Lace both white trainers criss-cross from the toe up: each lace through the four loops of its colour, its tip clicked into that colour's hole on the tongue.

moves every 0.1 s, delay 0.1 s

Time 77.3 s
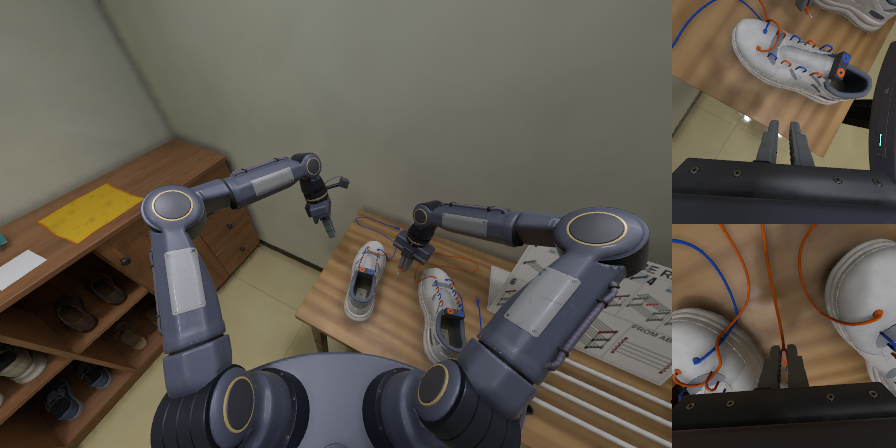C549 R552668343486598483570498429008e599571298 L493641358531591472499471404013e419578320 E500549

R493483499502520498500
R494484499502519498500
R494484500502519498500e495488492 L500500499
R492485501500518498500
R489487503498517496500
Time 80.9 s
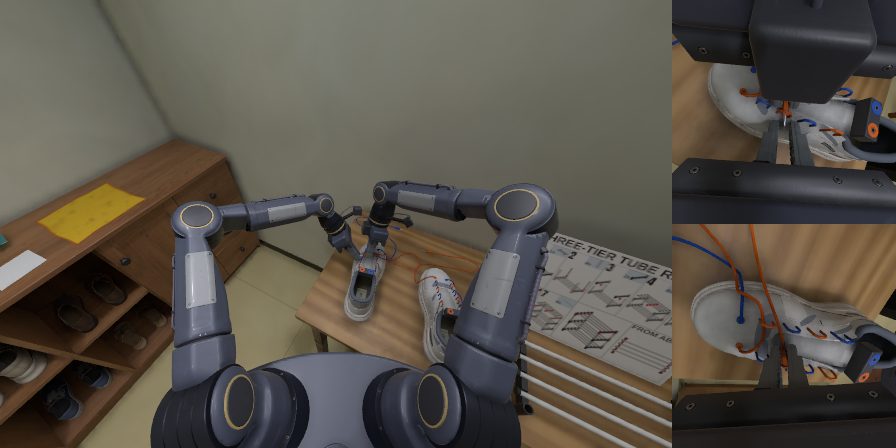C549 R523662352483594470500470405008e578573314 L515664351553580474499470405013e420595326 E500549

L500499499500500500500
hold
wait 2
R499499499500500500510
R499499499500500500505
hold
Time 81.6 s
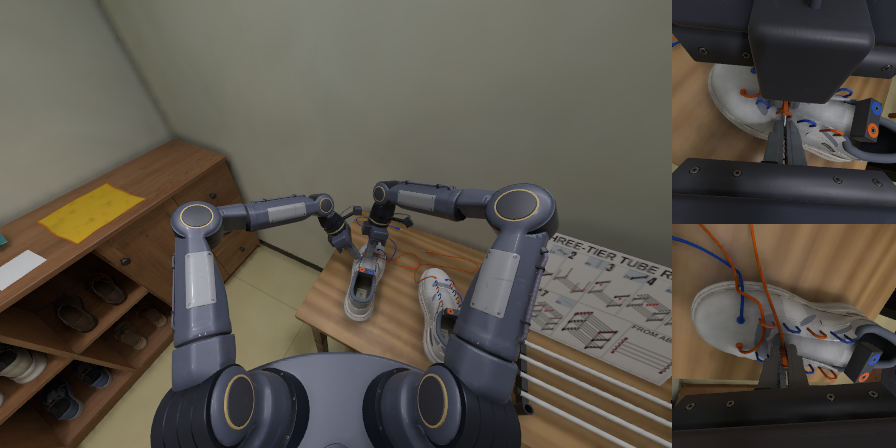C549 R523662352483594470499470405008e578573314 L515663351554580474499470405002e420595326 E500549

hold
hold
hold
R504497499501500502500 L497499499500500501500
R510492501501501504500 L494499499500500503500
R516490501500502507500 L492498499500501505500
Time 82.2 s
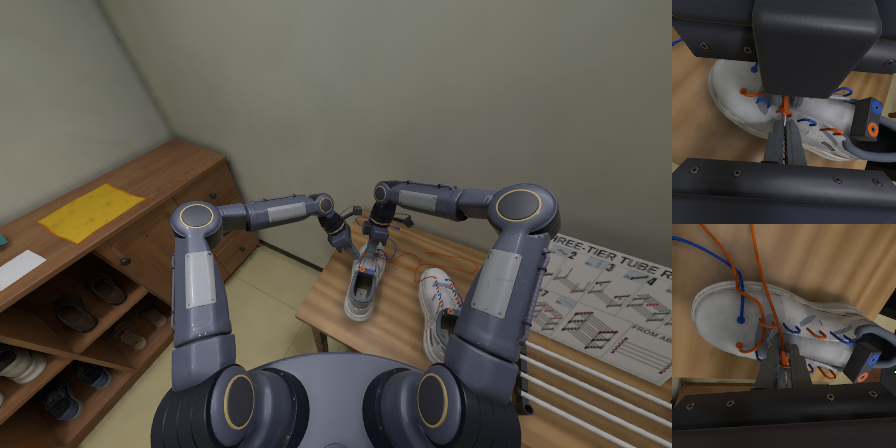C549 R524661352481594471500470405013e579573314 L514663351553581474500470405002e420594326 E500549

R518494500500503509500 L491498499500503507500
R516500498500503508500e522508491 L489497500500503510500
R511502498500502506500 L489495501501504512500
R506502498500501504500 L488492502501504514500
L486491503500505516500
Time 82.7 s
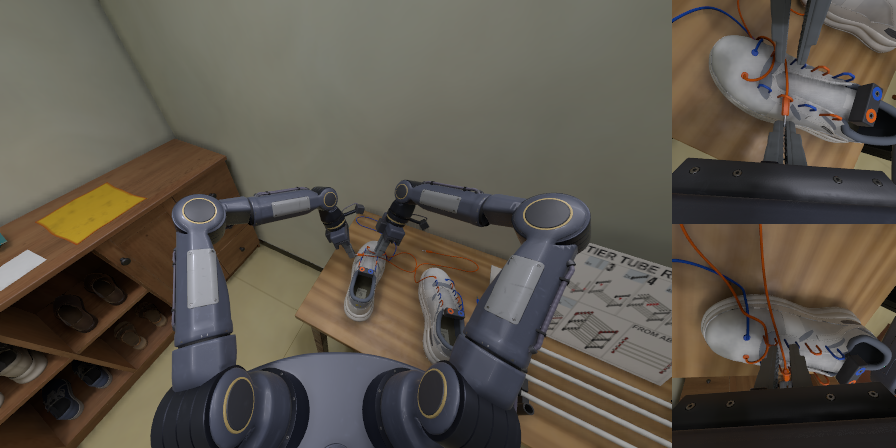C549 R531659352468590472500470405013e588574309 L509662352538588472500470405002e423589325 E500549

L483488504500505515500
L477485504500504514500
L474481503503503511500
L475476500508503508500
L474471498513503506500
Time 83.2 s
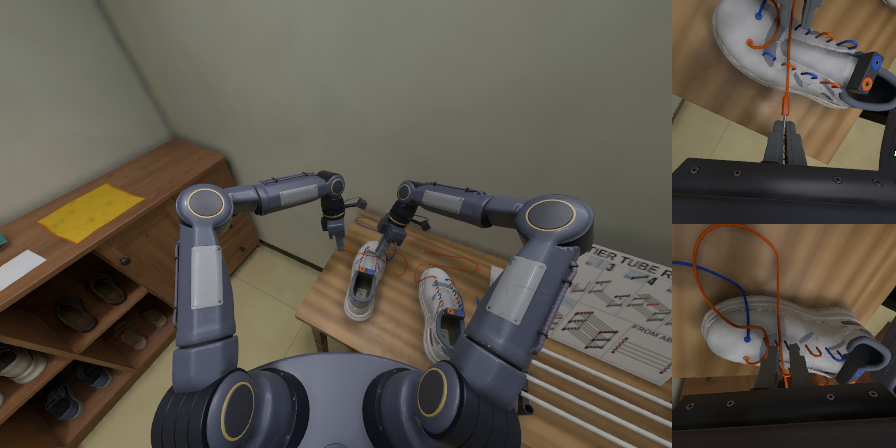C549 R531660352467590472500470405012e589574308 L499654354514595473500473404002e431581324 E500549

L471467498516503507500e481465475
L467464499516504506500
L464462499514504505500
L459463500511504503500
L457465501508504501500
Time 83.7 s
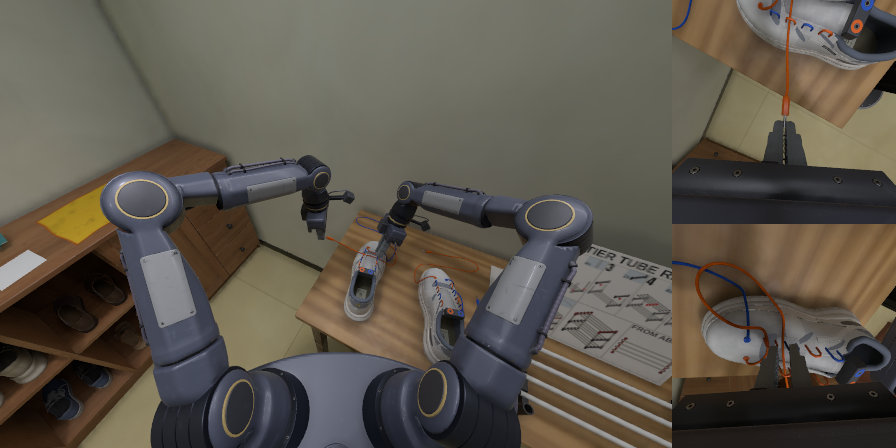C549 R532660352467590472500470405013e589574309 L483637354504600498495498400002e421563310 E500549

L454463502506504499500
L455465502505503499500
L454463503506503500500
L454464502507503500500e482488465
L455463502507504500500
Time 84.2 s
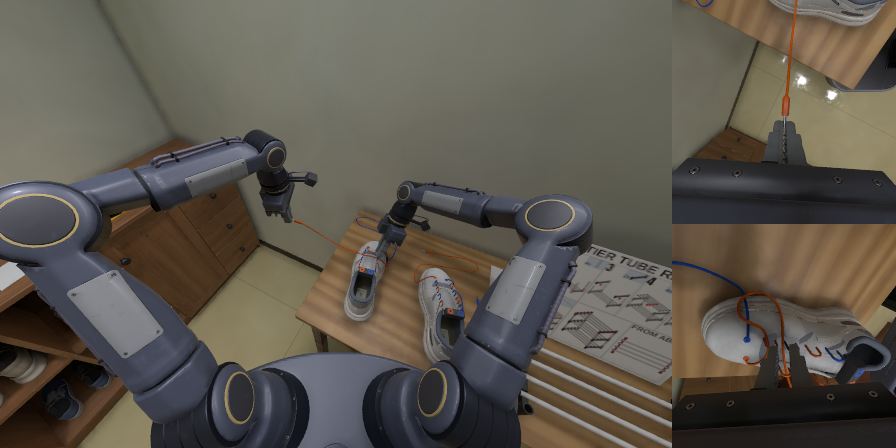C549 R532660352467590472500470405012e589574309 L459618355504599510489510401002e408552291 E500549

L455464502506504500500
L457465502506503500500
R500499499 L457465502506503500500
L463471501504502500500
L472478500502501500500
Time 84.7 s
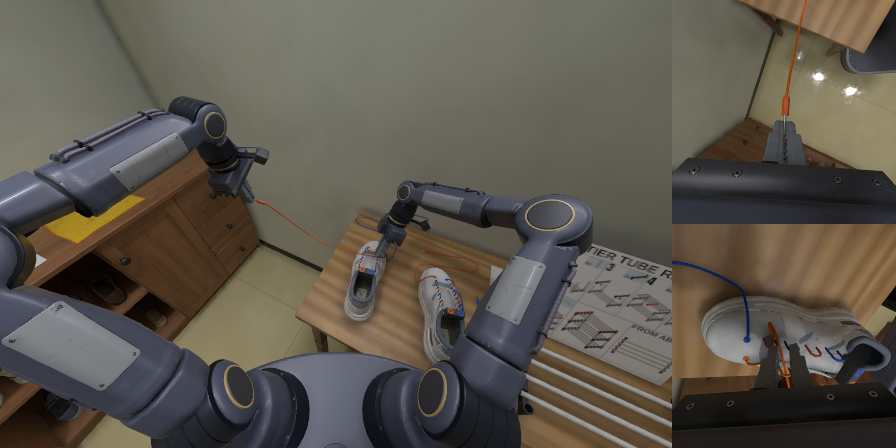C549 R532660352467590472500470405013e589574309 L437600357506598520483521404002e403546273 E500549

R502494501 L484487500
R506483504 L494494500
R510471508
R514462511
R512467509 L500500498
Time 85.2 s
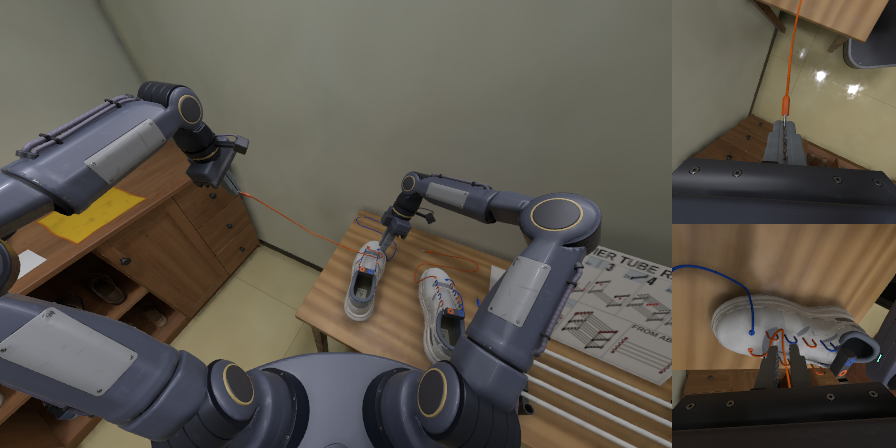C549 R535652355467590472500470405013e589572307 L431596357506598521483522404002e403546270 E500549

R506483504
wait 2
R500499499
hold
L500499499
hold
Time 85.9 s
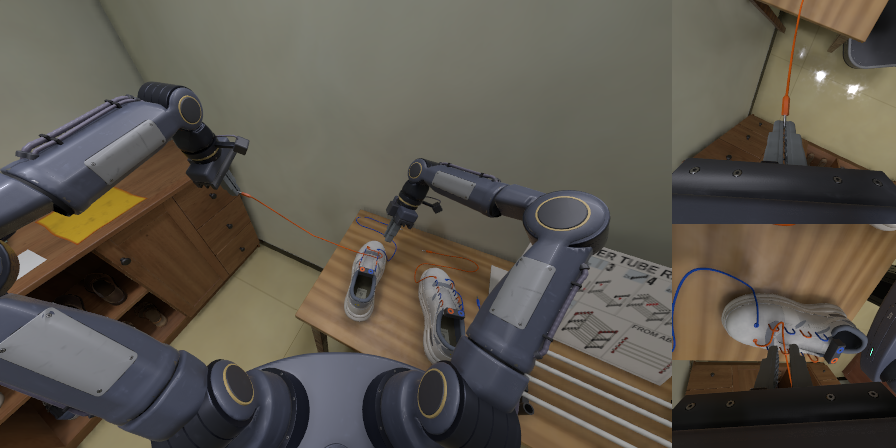C549 R537645357467590472500470405013e589569305 L431596357506598521483522404002e403545270 E500549

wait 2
L501500499
R501500498501498501500 L507501502500499499500
R501499497502496501500 L516502507500497498500
R502499496503492502500 L529505513499494496500
R503498496505489504500e508503497 L539508518498492495500
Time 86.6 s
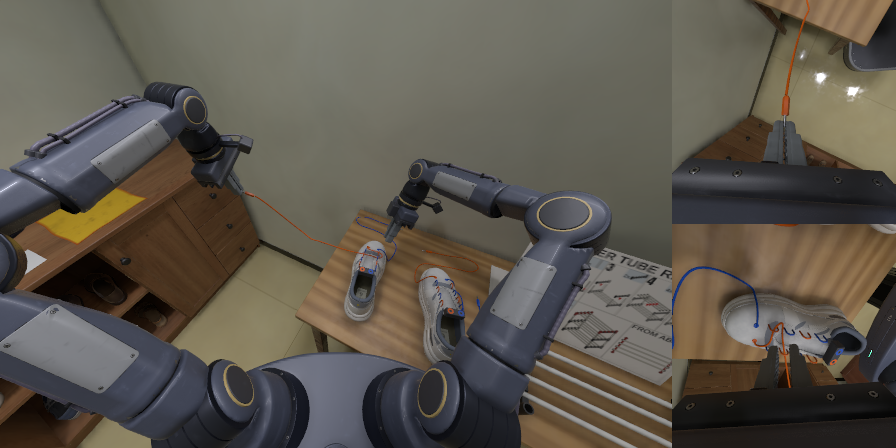C549 R537645356467590472502471404013e589569305 L434596359507597521485522404002e403546273 E500549

R504498495506488505500 L546510522497491494500e508516543
R504498494506488504500 L549509524497490493500e513517544
R503498494506487504500 L551510524497490492500e518517543
R503498494506486504500 L549510523498490493500e523515539
R503498494507486505500 L547512521498489494500e524515534
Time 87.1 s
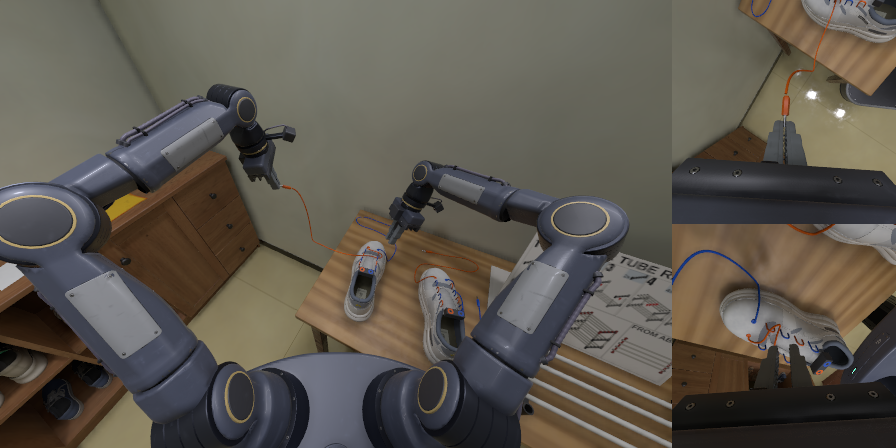C549 R539645354467591474525482405013e593570302 L457601370514597517503517402002e409554293 E500549

R503498494507487504500 L543514517498487494500
R503497494507487504500 L539519512497485494500
R503498494506487504500 L533522508497483495500
R503498494506486504500 L530525505498482496500
R503498494506486504500 L529525503498481496500
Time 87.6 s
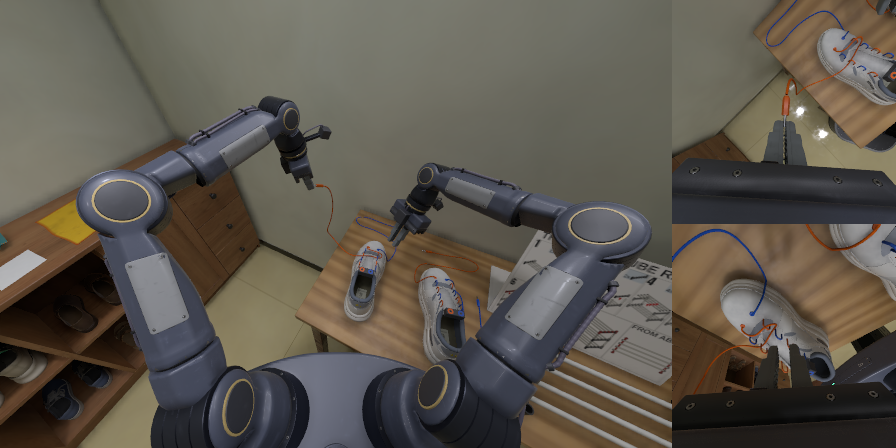C549 R540644352466591477548496412013e596569299 L478610379520597516528510405002e420560306 E500549

R503497494507487504500 L528526503498481496500
R503498494507487504500 L527526503498481496500
R503498494507486504500 L527528502497481496500
R503498494506487504500e508505495 L524528501498481496500
R503498494506487503500e508505495 L519531499498481497500
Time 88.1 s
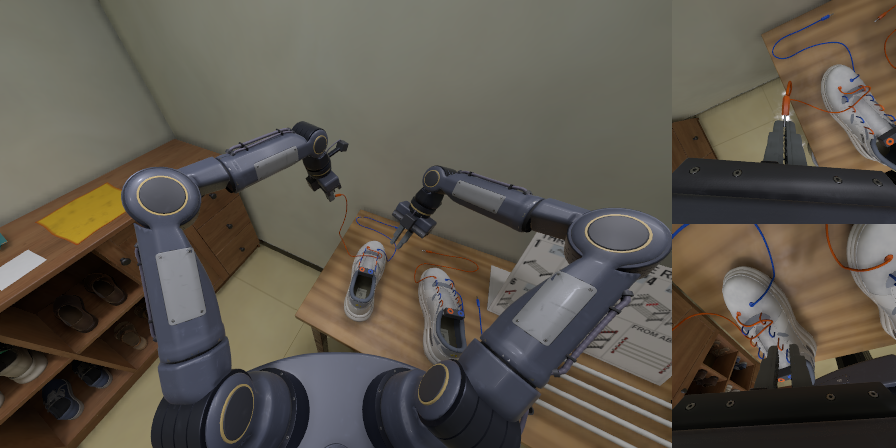C549 R542643349465591479568509427013e599569295 L493624381520596519559504419002e428562312 E500549

R503498494507487503500 L513535495499481498500
R503497495507486503500 L507538492500481499500e508505506
R503498494507486503500 L504541490500481500500
R502498494507487503500 L502541489500481500500
R503498494507487504500 L502539488501482499500
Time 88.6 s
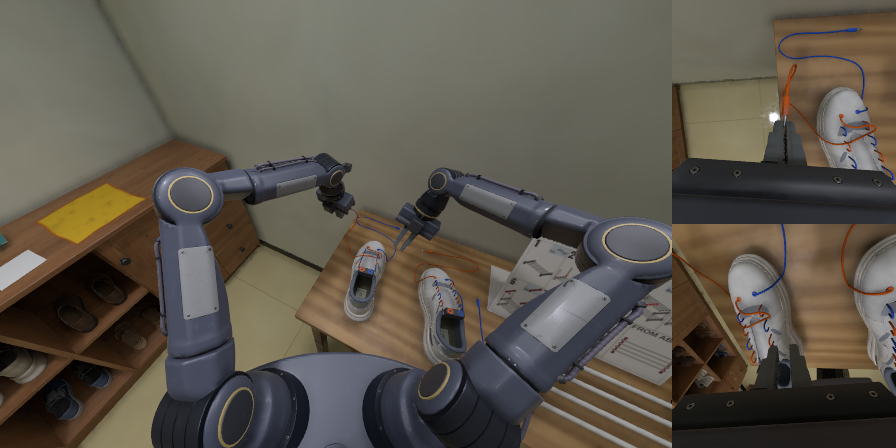C549 R544642347464591481582522447013e603570292 L500644379515596524583501444002e434565315 E500549

R503497494507486504500 L500539483502485499500
R503498494507487503500 L497537479502489499500
R502498494507487502500 L495535474502493499500
R502498494507486503500e507506496 L494532471502495499500
R502497494507486503500e508507496 L493532469503496499500
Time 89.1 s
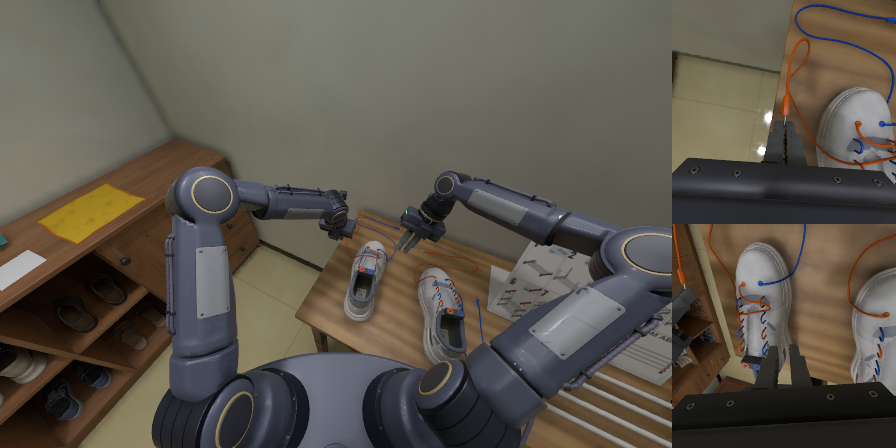C549 R546642344463591484590532471013e606571287 L499664370510595529594501465002e440564315 E500549

R503498494506487503500 L493531470503496499500e516496497
R503498494507487502500 L494528473502497499500
R503498495507487502500 L495523478501498499500
R502497495507486503500 L496518484
R502498494507487503500 L497513490500499500500
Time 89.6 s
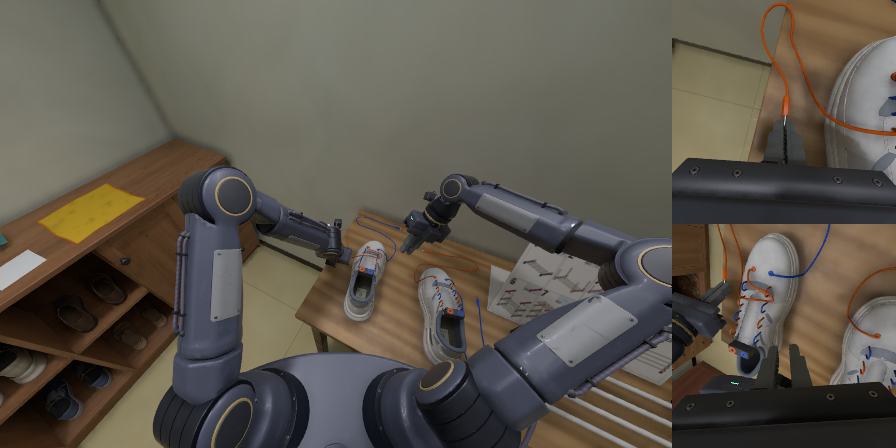C549 R548641342462591486592538498013e610573284 L497679356510594534595500470002e449562314 E500549

R502498494507487502500 L498508494
R503498494507487502500 L498504496501500500526
R502498494507487502500 L498502498501500500500
R502498494507486502500 L499500498
R502497494507486502500e507508495 L499495500499500500500
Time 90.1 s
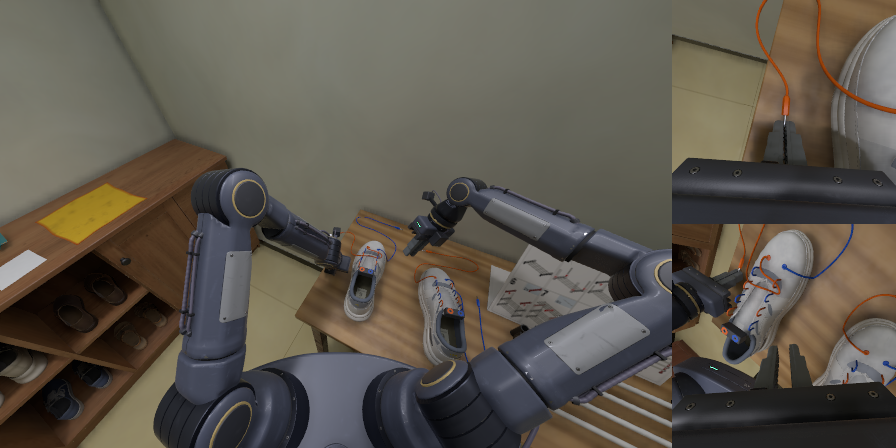C549 R549640339461591488588541525013e613574280 L496683353510593534596501471002e453562314 E500549

R503497494507487502500 L499492500498500500500
R503498494507487502500 L500491503494500502500
R502498494507487502500 L501492505490500504500
R502498495508487502500 L501495507486500505500
R503498494508487502500 L502496507483500505500
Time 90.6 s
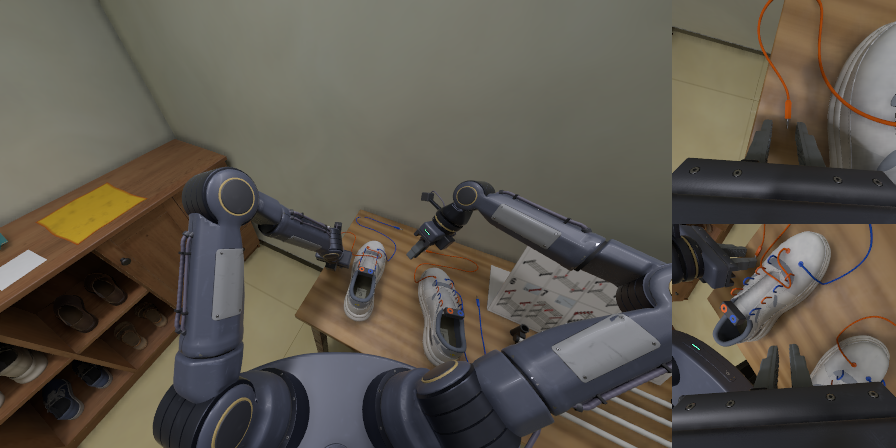C549 R551639337460591490577539551013e616577277 L496680355507596527596501471028e447564316 E500549

R503498494507486502500 L502497507482500505500
R502498494507486502500 L502496507482500505500
R502498494507487501500e506510496 L502496507482500505500
R502498494507488501500 L502496507483500505500
R501498496505491501500 L501497506486500504500
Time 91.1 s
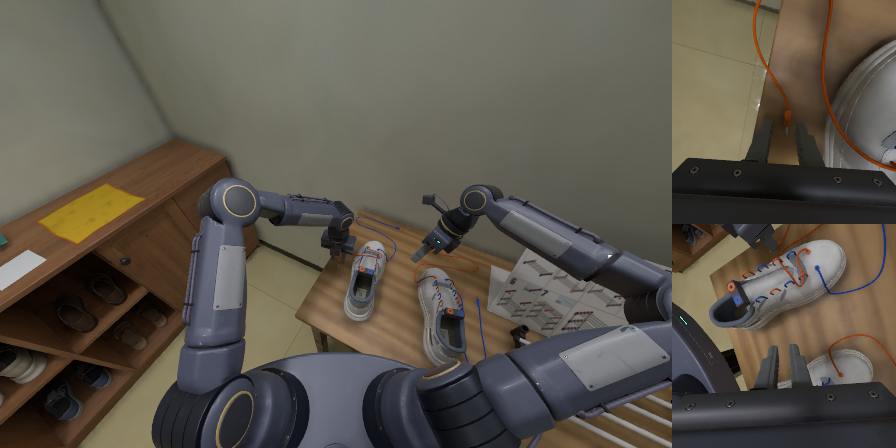C549 R553638334459591493561533572013e619581273 L498678359498600495596501471028e445577324 E500549

R501498497503494501500 L501497504490500503500
L500498501495500502500
hold
hold
hold
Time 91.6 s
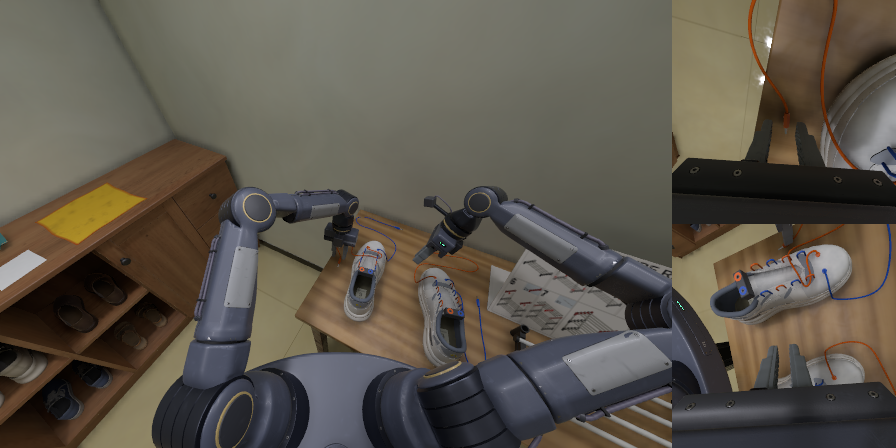C549 R553638333458591493553530579013e620583271 L498678361493598480596501471028e449584327 E500549

hold
L500504499500498500489
L502509499500496499500
L502514499500496499500
L501514499
L500511499
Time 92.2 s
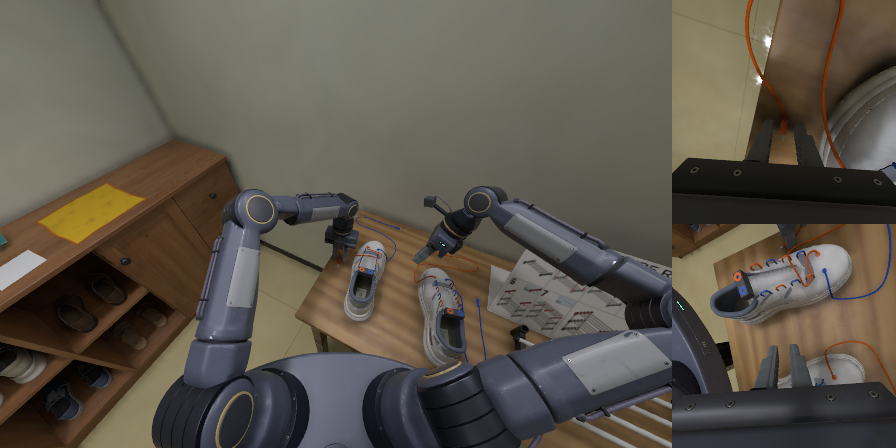C549 R553638333458591493553530579013e620583271 L499682361495598479597500475018e450586328 E500549

L499506499
L499502500
L499500500500499500483
hold
hold
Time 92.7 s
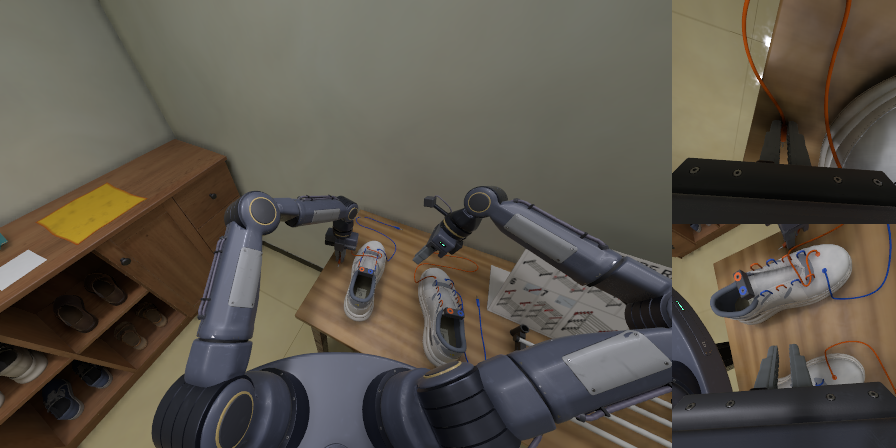C549 R553638333458591493553530579013e620583271 L499684361495598479597500476007e450588328 E500549

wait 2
L499496498500498500500
L499490497499494500500
L499481497498489500500
L499475496497486500500
L499473494498483501500e492486495
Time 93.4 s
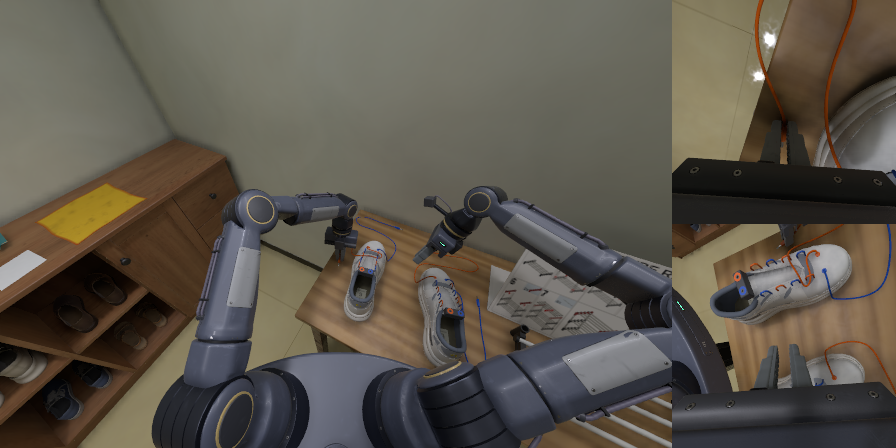C549 R553638333458591493553530579013e620583271 L499680360496597477599500484007e450586327 E500549

L500474493500481501500e491484494
L500478492501481501500
L499480491502481501500
L499481491503481501500
L500481490504481501500
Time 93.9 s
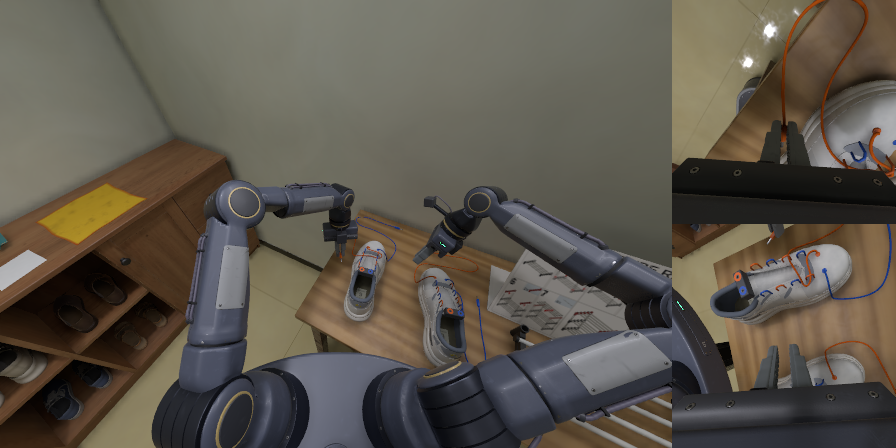C549 R553638333458591493553530579013e621583271 L499669357502597477599501516007e445577323 E500549

L500481490503481501500
L500482491502481501500
L499481492502481501500
L501482491502481501500
L506484493501483504500
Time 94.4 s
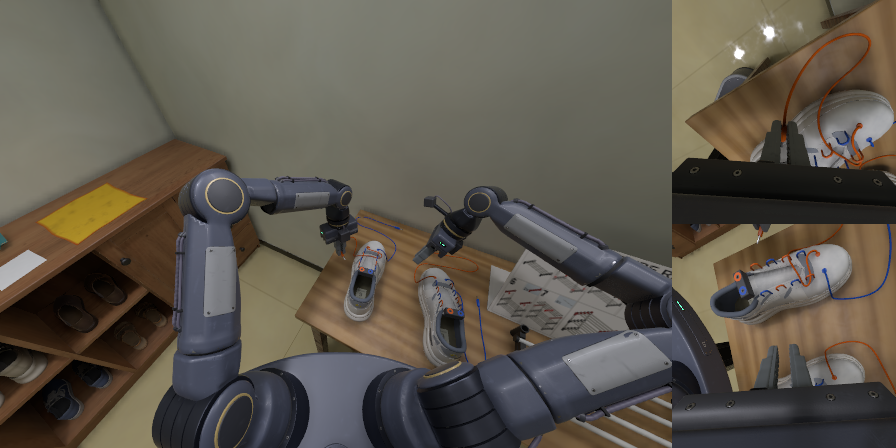C549 R553638333458591493553530579013e621583271 L500659353507598484587502549007e443565316 E500549

L511487495500484507500
L517491497498487511500
R499500499 L519494498497488514500
R498504499 L522494499497489515500
R497510499 L522494499498489515500
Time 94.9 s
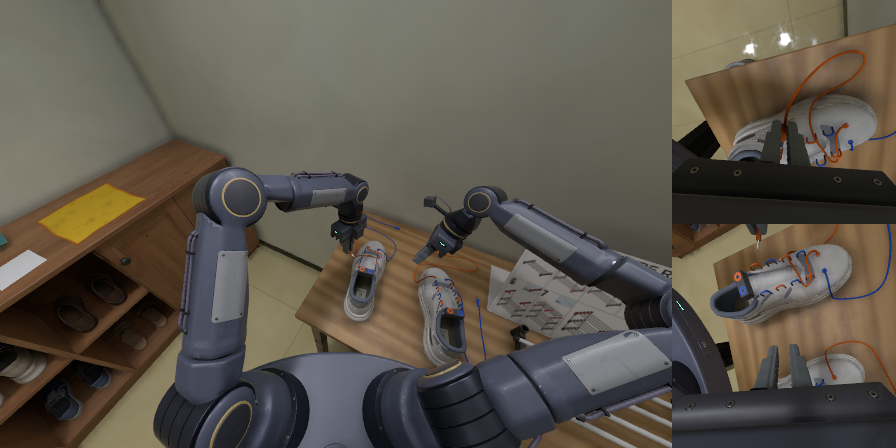C549 R553638333458591493553530579013e621583271 L506653351496599484570515570007e455563314 E500549

R494518500 L522497497499490513500
R492525501 L521501495499492511500
R492529501 L518506493500496507500e524516502
R493528501501500499500e502516510 L513510492500498503500
R494521500 L508509493
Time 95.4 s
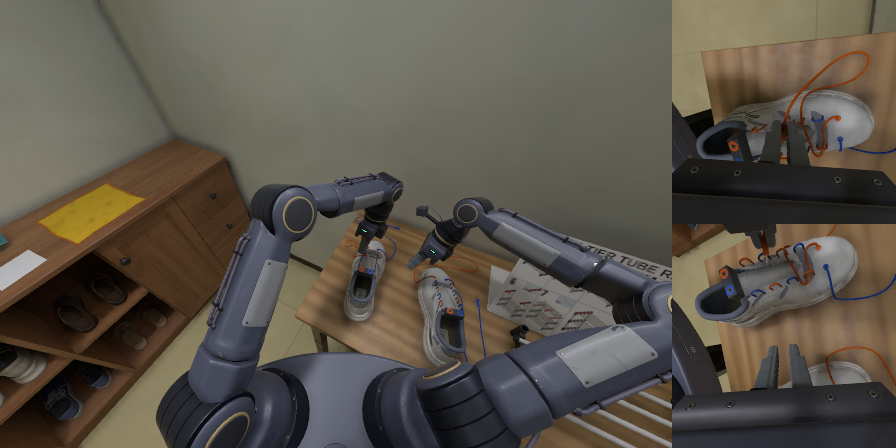C549 R551649334458591493553530579013e621587275 L517653350478595479554530579007e473571314 E500549

R495514500 L505506495
R498506500500500500500 L502502497
R499502499 L500501498
hold
hold
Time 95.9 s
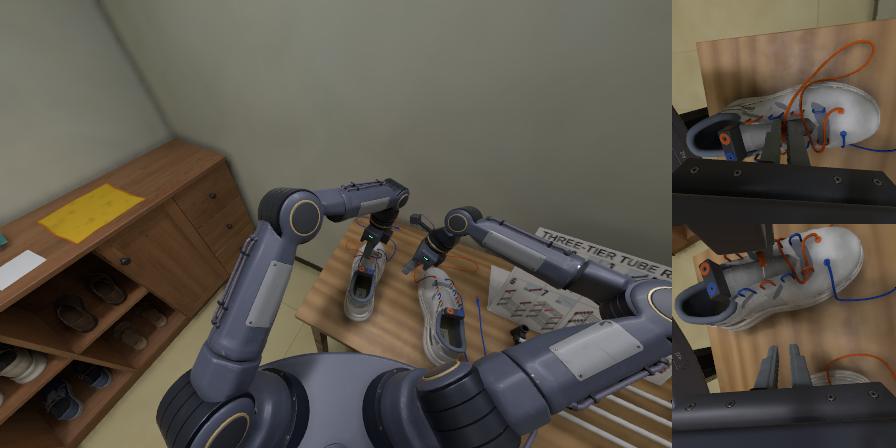C549 R549655334459591493553530579013e621591277 L520656348478595479553530579007e475572315 E500549

R494500500501501502500 L500500499
R488501502502501503500 L502501498499500498500
R482503504504502505500 L503501496497499496500
R478504505505502507500 L503502495496498495500
R477505505505503507500 L503503495495497493500
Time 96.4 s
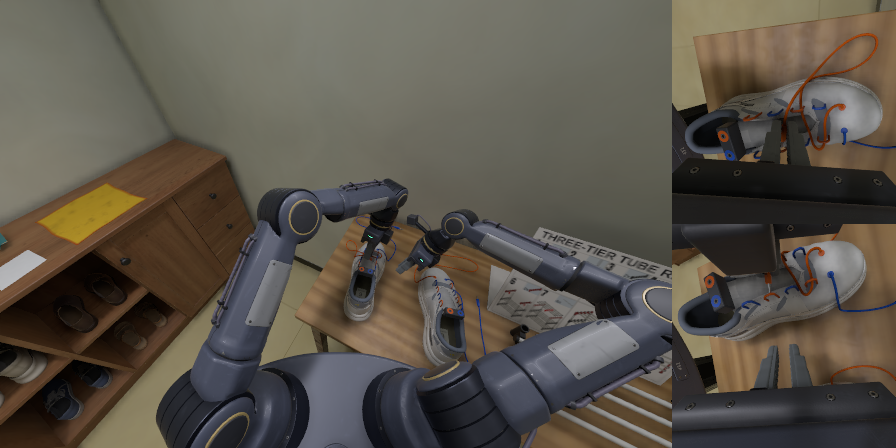C549 R544657336454589498553530579013e621592278 L521657347482595476553530579007e475573315 E500549

R476505506505503507500 L504503494495497491500
R477504505505503507500e502515505 L503502495495497492500
R481503505504502506500e502516505 L504501494496497493500
R486503503503502505500 L504501495496498495500
R489502502503501504500 L503500496497499496500
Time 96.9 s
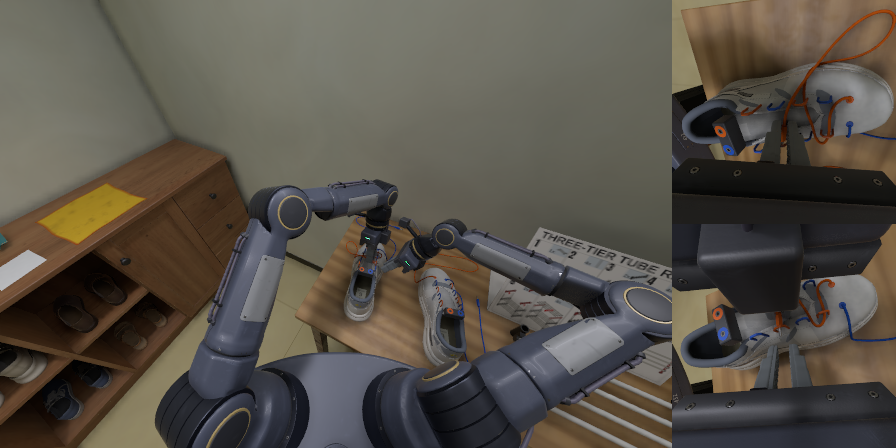C549 R534659339444582507553530579013e622599281 L524658345495595468553530580007e469574318 E500549

R492501501 L501500498
R495500501501501501500 L500499499500499499500
L499499499
hold
hold
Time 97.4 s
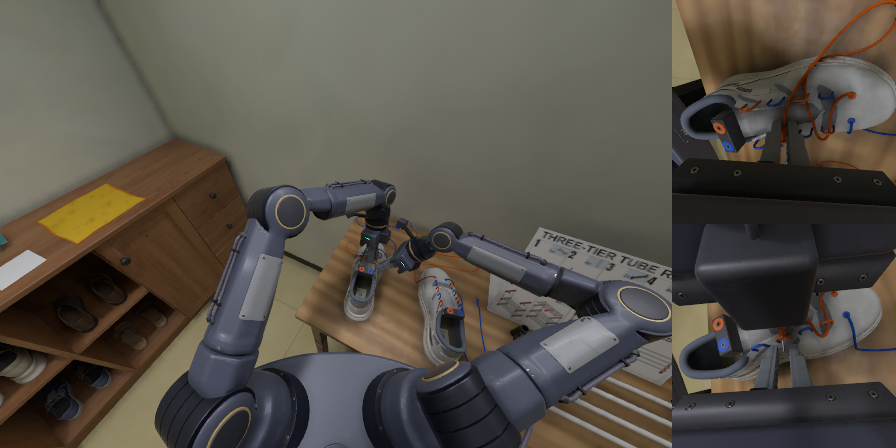C549 R531660340441580509553530579013e622601282 L525659344498594466553530579007e468575319 E500549

R499499499500500500487
hold
hold
hold
hold
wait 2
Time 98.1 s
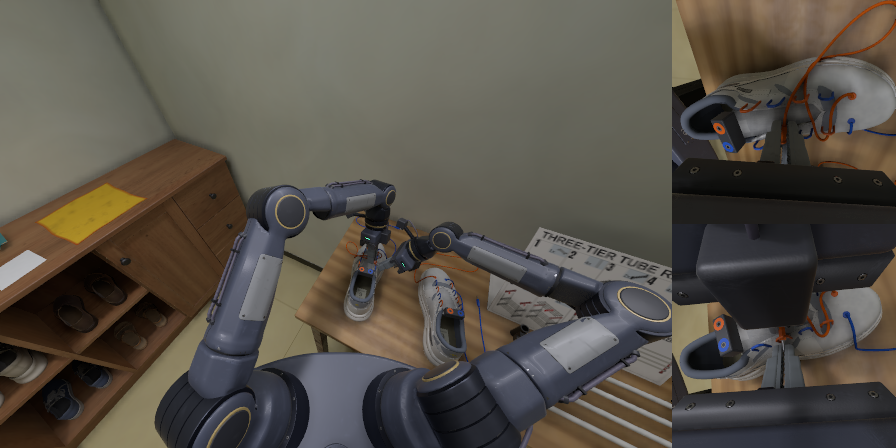C549 R531660340441580509553530579002e622601281 L525659344498594466553530580007e468575319 E500549

hold
L499499499500500500510
L499499499500500500506
hold
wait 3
R501499498500499499500 L496497501499500498500
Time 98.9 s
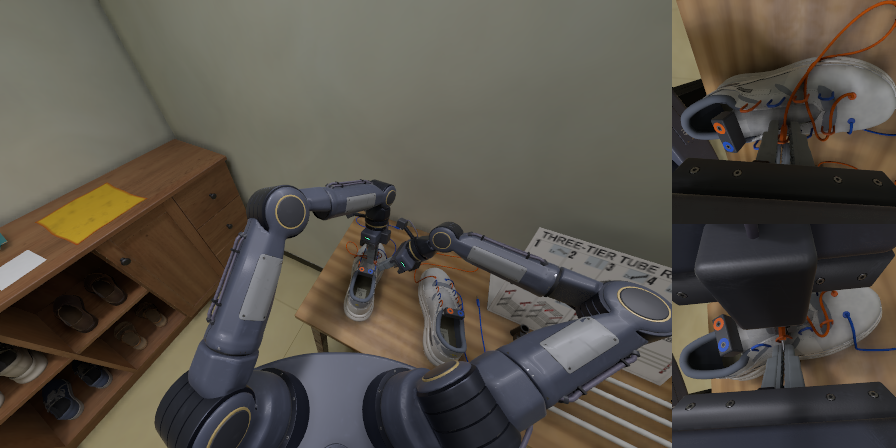C549 R531660340441580509553530579002e622601281 L525658344498594466553530579013e468575319 E500549

R503499496499499498500 L491492506498499496500
R506498495497498496500 L486491510496498494500
R507498494496498493500 L484494510495497493500
R508496494495497491500 L486499508495497493500
R509495495493496490500 L489502505497498495500
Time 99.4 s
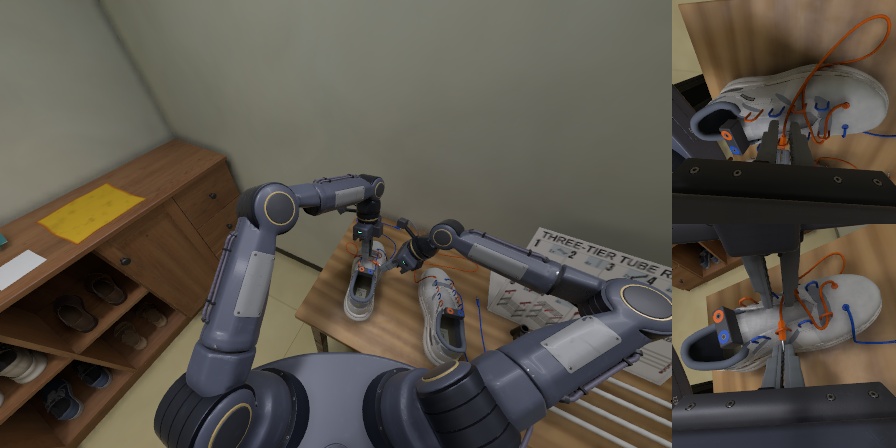C549 R533660338445584505553530579002e621598282 L520656348506592461553530579013e462575321 E500549

R511493496492495489500 L493502502498499496500
R513492496492495487500
R517488494492495487500
R521485490492496489500e493485503
R521484492496495491500
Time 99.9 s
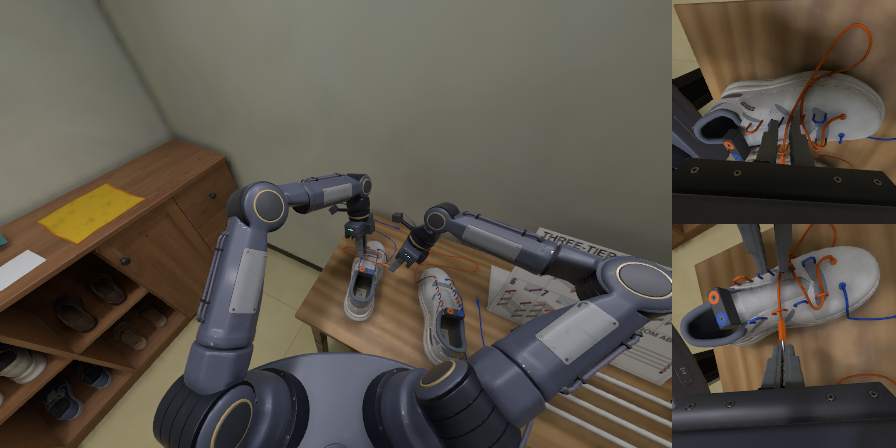C549 R540656336464593489553530580002e616588287 L517657349512590458553530579013e458576322 E500549

R517485497502492493500
R514485502506488494500
R514483504507486494500
R515481505508485493500
R516481505507485493500
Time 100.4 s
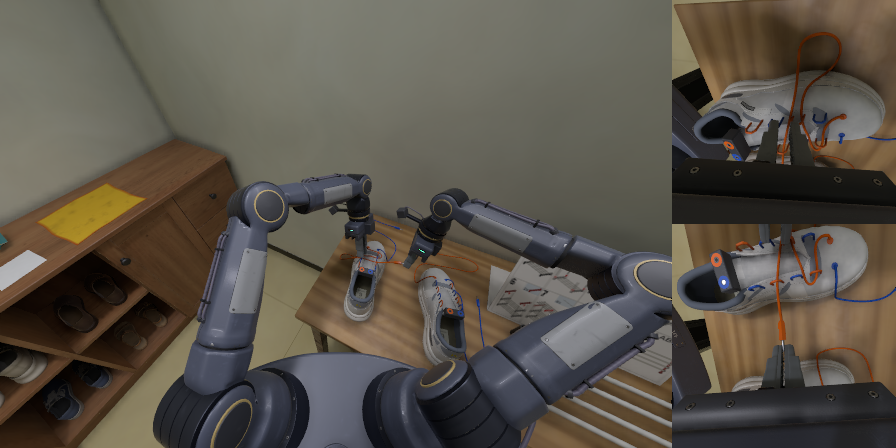C549 R550648335478597488542521588002e614582284 L517657349512590458553530579013e458577322 E500549

R516481505507484493500e498493496
R517481505507484493500
R518480503506486493500
R523477502506488494500
R529474500507490496500
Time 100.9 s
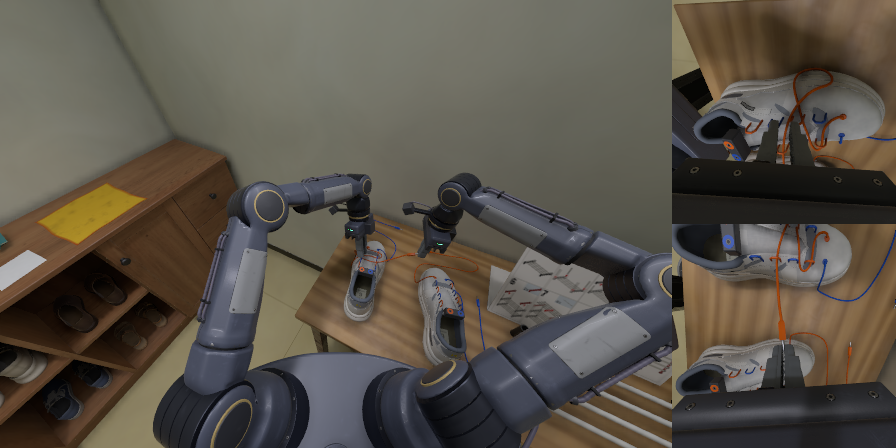C549 R559638338493600496518505598002e614576280 L517657349512590458553530579013e458576322 E500549

R536470497508493498500e508492466
R540467495508495499500e509495463
R541467495508496499500e507497464
R541467496508495499500e506499467
R541467496508495498500e505501471
